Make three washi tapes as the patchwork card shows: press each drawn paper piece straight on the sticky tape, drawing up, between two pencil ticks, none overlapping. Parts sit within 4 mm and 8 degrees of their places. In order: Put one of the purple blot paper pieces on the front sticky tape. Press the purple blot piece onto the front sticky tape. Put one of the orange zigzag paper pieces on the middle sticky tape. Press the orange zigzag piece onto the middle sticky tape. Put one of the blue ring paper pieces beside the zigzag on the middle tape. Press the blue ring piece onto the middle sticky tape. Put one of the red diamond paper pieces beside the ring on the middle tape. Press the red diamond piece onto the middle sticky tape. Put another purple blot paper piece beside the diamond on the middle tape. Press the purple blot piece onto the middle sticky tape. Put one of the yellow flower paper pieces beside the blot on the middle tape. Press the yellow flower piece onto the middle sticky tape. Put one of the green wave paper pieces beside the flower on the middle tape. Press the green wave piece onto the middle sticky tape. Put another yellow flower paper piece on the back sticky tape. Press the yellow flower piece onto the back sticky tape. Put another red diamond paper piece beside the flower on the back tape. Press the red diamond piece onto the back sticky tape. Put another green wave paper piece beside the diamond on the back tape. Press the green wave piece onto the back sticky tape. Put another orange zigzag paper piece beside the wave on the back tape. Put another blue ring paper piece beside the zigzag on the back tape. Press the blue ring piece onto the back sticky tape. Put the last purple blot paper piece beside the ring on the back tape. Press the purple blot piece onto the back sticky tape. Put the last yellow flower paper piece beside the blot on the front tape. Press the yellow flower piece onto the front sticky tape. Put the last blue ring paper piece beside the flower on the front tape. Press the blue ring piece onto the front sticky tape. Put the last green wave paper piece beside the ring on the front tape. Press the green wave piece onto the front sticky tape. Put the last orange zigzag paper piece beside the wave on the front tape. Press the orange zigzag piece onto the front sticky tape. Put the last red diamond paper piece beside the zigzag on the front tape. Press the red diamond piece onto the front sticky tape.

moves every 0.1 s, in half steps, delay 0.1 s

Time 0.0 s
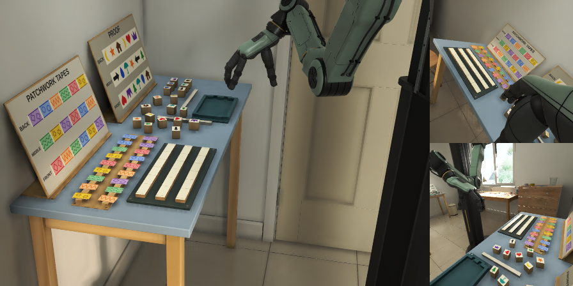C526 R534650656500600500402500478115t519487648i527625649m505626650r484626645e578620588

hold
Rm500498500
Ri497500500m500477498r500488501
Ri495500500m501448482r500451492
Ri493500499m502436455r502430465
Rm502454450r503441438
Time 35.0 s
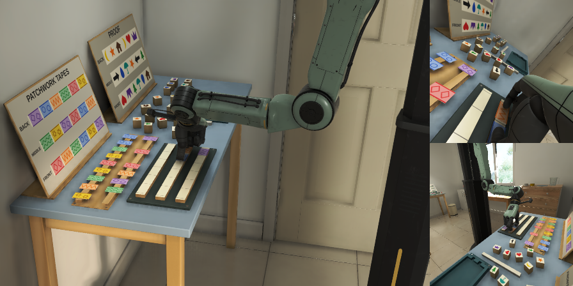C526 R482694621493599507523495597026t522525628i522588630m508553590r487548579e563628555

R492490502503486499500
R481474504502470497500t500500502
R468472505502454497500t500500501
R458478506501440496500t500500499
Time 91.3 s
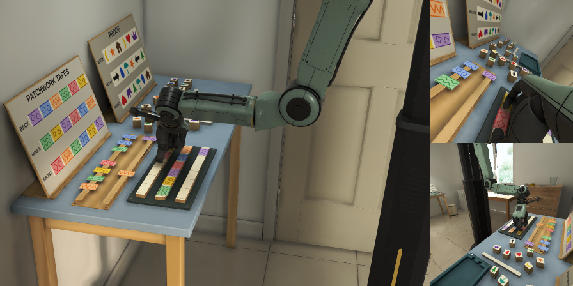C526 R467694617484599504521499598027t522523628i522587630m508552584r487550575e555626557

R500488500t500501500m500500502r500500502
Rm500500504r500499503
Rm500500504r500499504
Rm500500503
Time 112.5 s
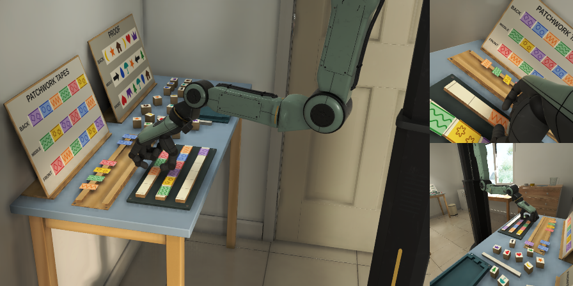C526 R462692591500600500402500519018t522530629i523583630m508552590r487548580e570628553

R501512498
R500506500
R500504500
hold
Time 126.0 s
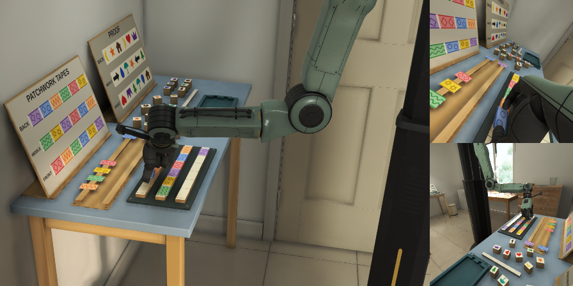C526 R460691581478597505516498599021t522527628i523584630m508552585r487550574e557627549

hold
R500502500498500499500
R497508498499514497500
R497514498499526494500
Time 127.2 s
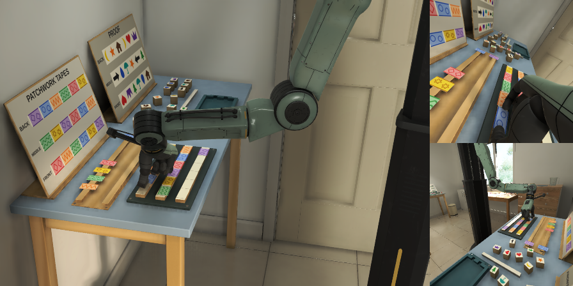C526 R460694579482598507534499594021t522528629i523583630m508552584r487550574e548625548

Ri500501500
Rt500499500
Rt500498500i500502500
hold
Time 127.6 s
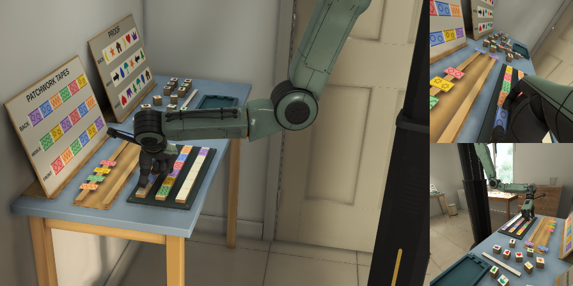C526 R460694579482598507534499594022t522528628i523584630m508552584r487550574e548625548

Rt500496500i500503500
Ri499503500
R500500500
R500492500501500496500t499498500
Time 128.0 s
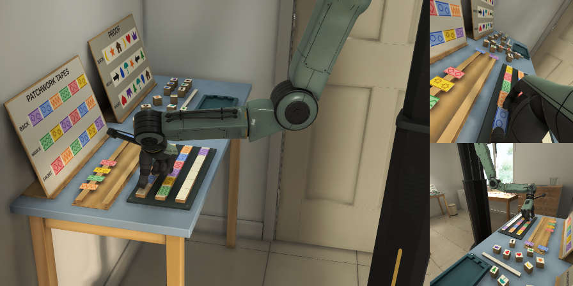C526 R460695579482598507534499594026t522524628i522586630m508552584r487550574e548625548

R498486499500500493500
R498490499502500494500t500501500m500500502r500499502
Rm500500504r500499504
Rm500500505r500499504
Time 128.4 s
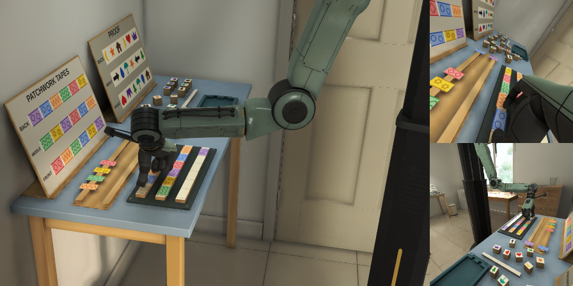C526 R460693579486599508534498594028t521523628i522588630m508552584r487549575e547624548

Rr500500503
R501498506
R508498532500502493500r500500501
R513500554501502484500m500500501
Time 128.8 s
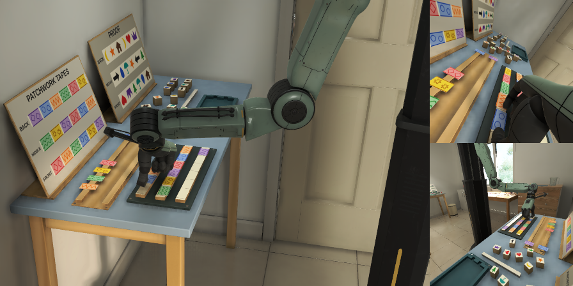C526 R460693580486599508534497594026t522524628i522588630m508552589r487549579e547624548

R509502542
R505506515
R502510501
R501512498
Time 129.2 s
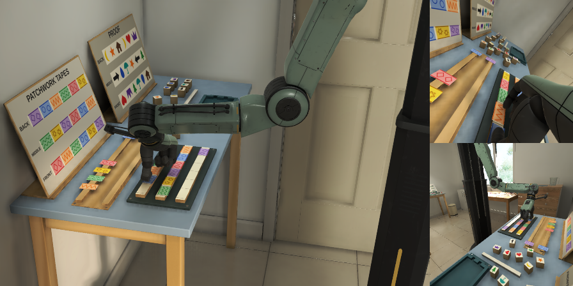C526 R462693588494599508534495594027t522524628i522588630m508552590r487548579e544623550

hold
R500506500501500498500t500500501
hold
Rt500500502
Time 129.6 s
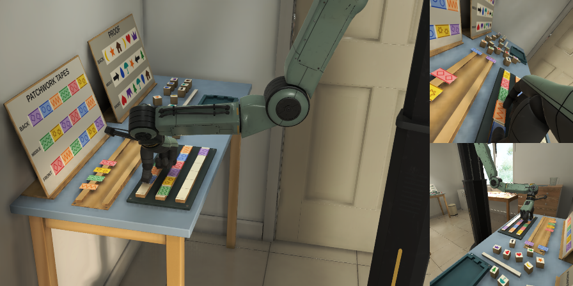C526 R462694587493599508534494594026t522525627i522588630m508552590r487548579e544623550

R501502503500498500500
R498488518501486498500t501499502
R498476537501472498500
R494474556501456498500
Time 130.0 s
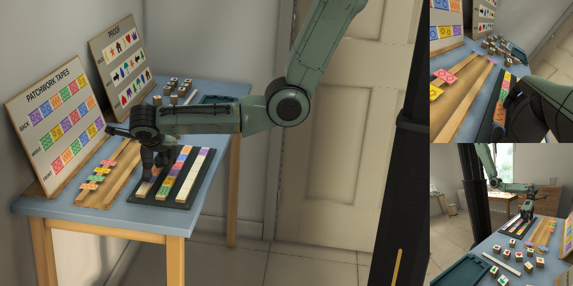C526 R462694588494599508532495594026t522525629i522588630m508552590r487548579e545624551

R492480571501444496500t500500499
R490486574501440496500
R491492568501444498500
R490496563501450498500
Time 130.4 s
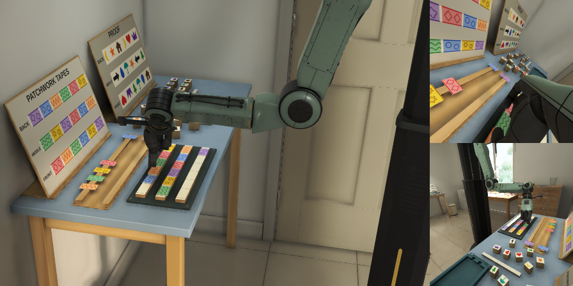C526 R460689603495600505492495600026t522525629i522588630m508552590r487548579e554626554

R492498559501452498500
R492498559500452500500
R493500558500454500500
R491502554503458499500
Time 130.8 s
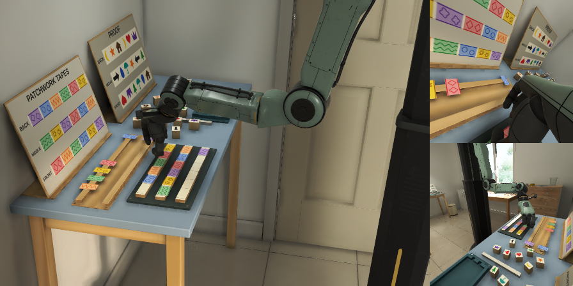C526 R458688616495600502455496589026t522525629i522588630m508552590r487548579e558627557

R490502551503460499500
R492502552500460500500
R492502552498460499500
R492504552499460497500
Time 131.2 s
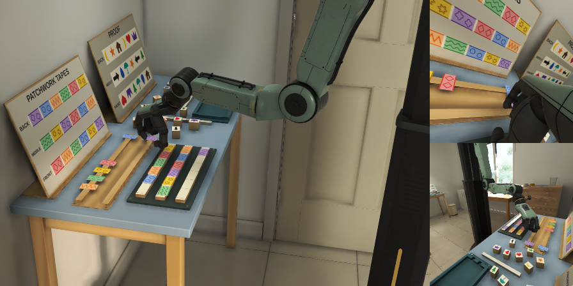C526 R457689626496600502432496574026t522525629i522588630m508552590r487548579e556626563

R494506553501458498500
R493506551501458498500
R493506551501458498500
R493508551501460498500
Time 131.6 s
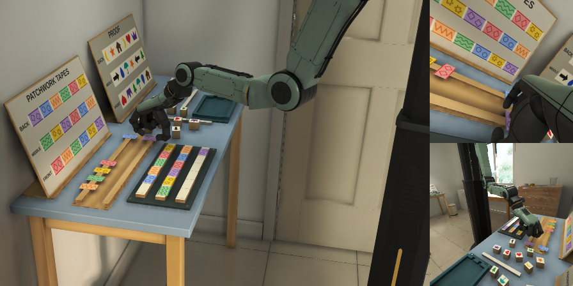C526 R455690639497600501411498546026t522525629i522588630m508552590r487548579e550622573

R494514546499464497500
R495512533499474497500
hold
R502500501
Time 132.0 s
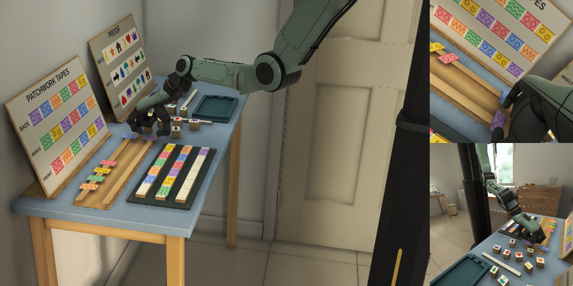C526 R453693649499600500402499521026t522525629i522588630m508552590r487548579e542615587

R501498498502500501500
hold
hold
R499516502
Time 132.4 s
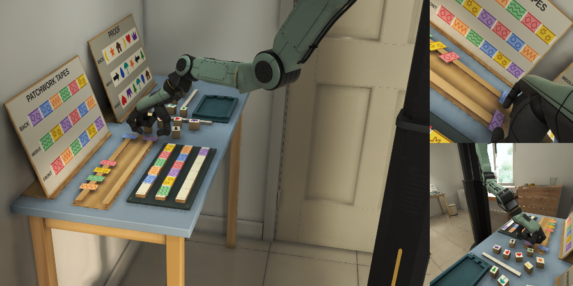C526 R454693649499600500402499520026t522525629i522588630m508552590r487548579e542615587

R500528500
R500522500
hold
hold
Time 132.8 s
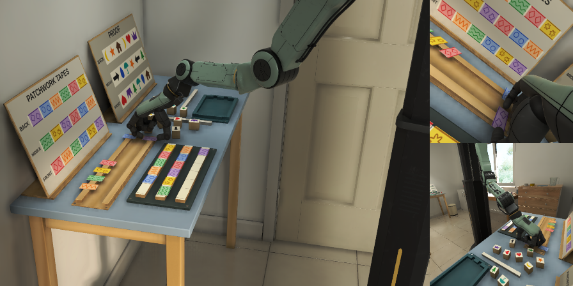C526 R453697649499600500402499520026t522525629i522588630m508552590r487548579e541614588

R500500500
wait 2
Rt500502500i500499500
Rt500505500i501495500
hold
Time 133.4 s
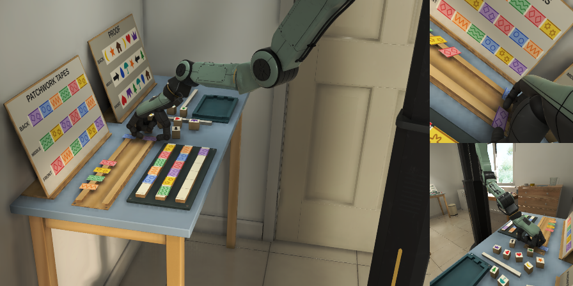C526 R453697649499600500402499520025t522525629i522587630m508552590r487548579e541614588

Rt500504500i501496500
R501500498t500499500i499500500m500500499
Rt500499500m500500497r500500498
Rm500500496r500500497
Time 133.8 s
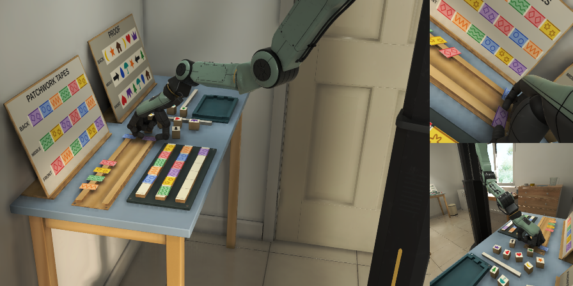C526 R453697649499600501402499520021t522528629i523584630m508552590r487548579e541614588

Rt500501500i500498500m500500496r500500496
R500498500m500500497r500501497
R500494500t500502500
R499492497500502500500
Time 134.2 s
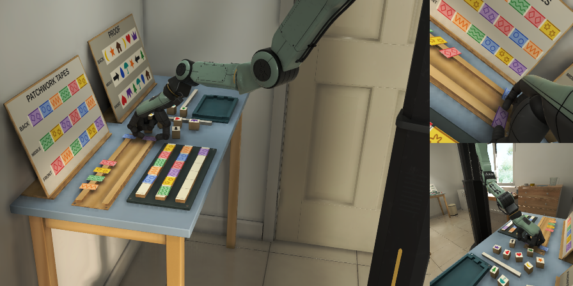C526 R453696649499600500402499520021t522528629i523583630m508552584r487549575e541614588

R499484487499508502500t500502499i500498499m500500499
R501478472499516502500
R506478451498528503500r500500499
R505482434497536505500
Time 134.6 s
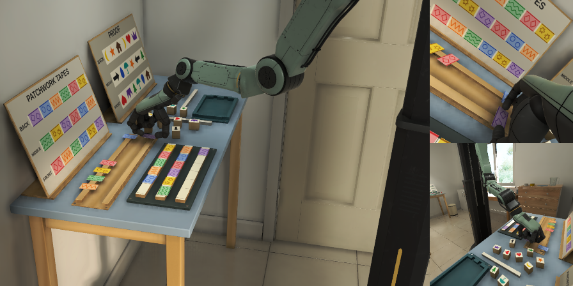C526 R454693645498600500404498529020t522528629i523584630m508552583r487549575e544617583

R504488428497538505500
R503492430497538505500
R504496431497538505500
R504496431495538504500
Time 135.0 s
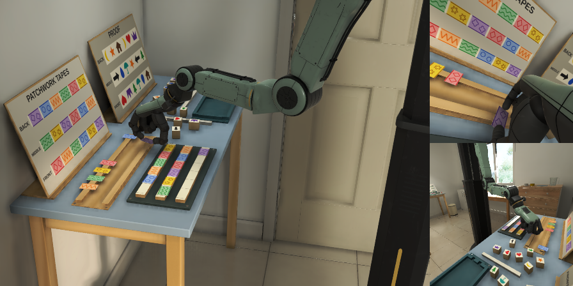C526 R454690631494600499415496552020t522529629i523584630m508552583r487549574e553624568

R504498431495538504500
R503498433497536505500
R504500431497536505500
R503500430495538504500
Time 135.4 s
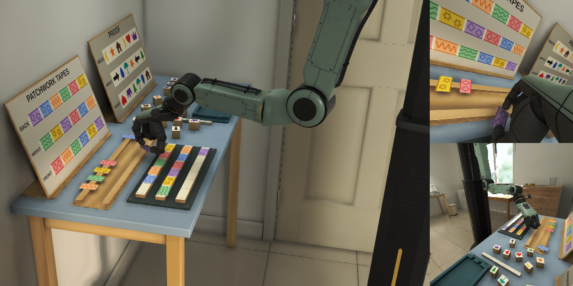C526 R455689614489599498436494576020t522529629i523584630m508552583r487549574e561627558

R503500430495540504500
R504500428497540505500
R505502427497540505500
R503502423494542506500
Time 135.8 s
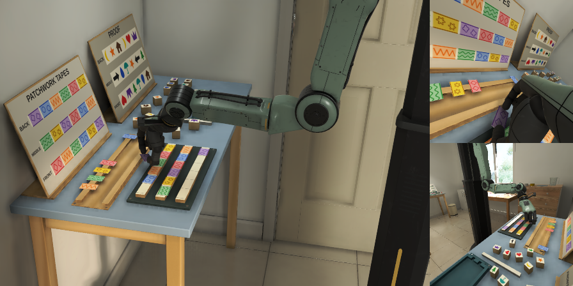C526 R456689599485599500462494592020t522529629i523584630m508552583r487549574e564628553

R504504417494546506500
R505506412494548506500
R505508412494548506500
R503510416493546503500
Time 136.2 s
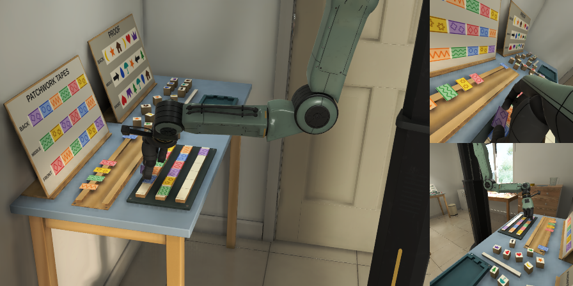C526 R457690583480598503492496600020t522529629i523584630m508552583r487549574e561627550

R502512432494536501500
R501512455494524501500
R501510477496512499500
hold
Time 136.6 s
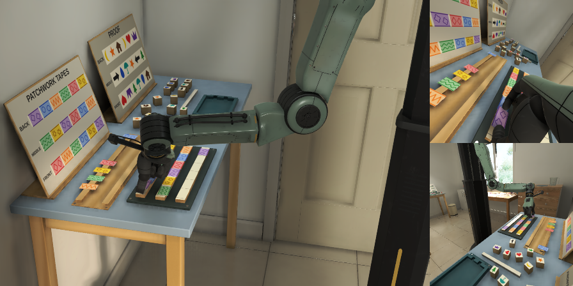C526 R458692568478597506520499598020t522529629i523584630m508552583r487549574e553626546

hold
hold
R498506499
R497512501498498499500
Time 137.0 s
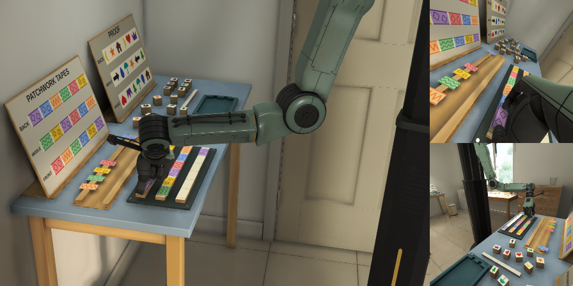C526 R458692567479598505521499598020t522529629i523584630m508552583r487549574e552626546

R499510502
R500506500
R500504500
hold
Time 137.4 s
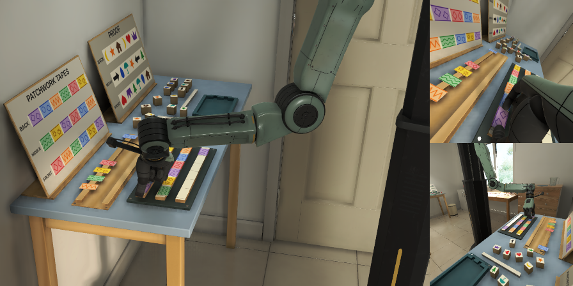C526 R458694567479598504520500598020t522529629i523584630m508552583r487549574e552625546

hold
Rt500501500i500499500
Rt501500500i500500501
Rt500499500i500501500
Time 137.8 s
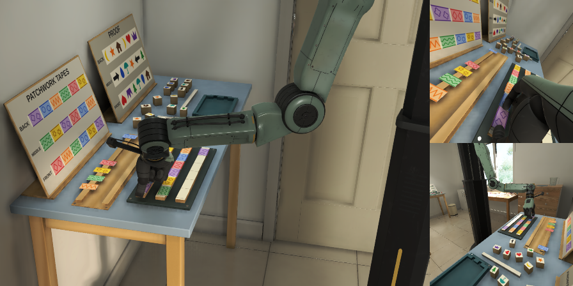C526 R458694567479598504520500598020t522529629i523584630m508552583r487549574e552625546

hold
Rt500498500i500502500
Rt500498500i500502500
Rt500497500i500503500
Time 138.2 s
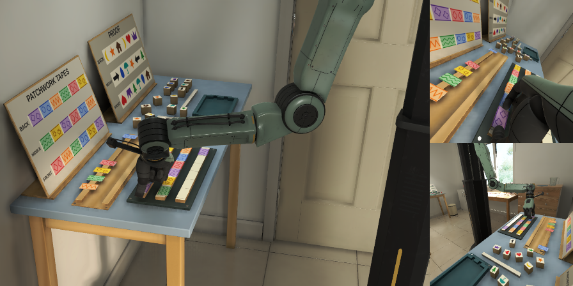C526 R458694567479598504520500598022t522527628i523585630m508552583r487549574e552625546

hold
Ri499502500
hold
R500496500501500496500i499501500
R500488500502500489500
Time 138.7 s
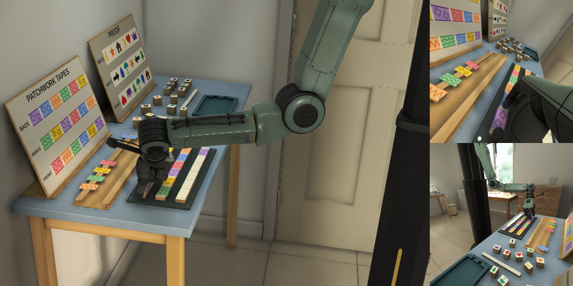C526 R458694567479598504520500598026t522525628i522587630m508552583r487549574e552625546

R498488499502500489500m500500502r500500502
R498494499m500500504r500499504
Rm500500505r500499504
Rr500499503
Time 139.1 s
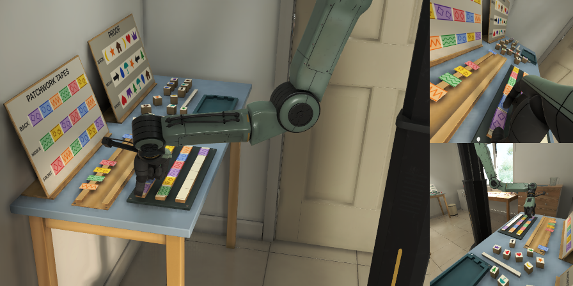C526 R458693567485599506520497598026t522525628i522588630m508552584r487549575e549625545

Rm500500502r500500502
R501500517501500496500
R504500545503502488500
R503502550504502486500
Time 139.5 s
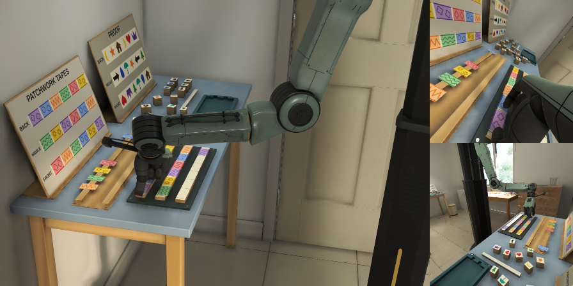C526 R458693569486599506520497598026t522525628i522588630m508552589r487548579e548625546

R501504527
R501508506
R501510498
R501510498
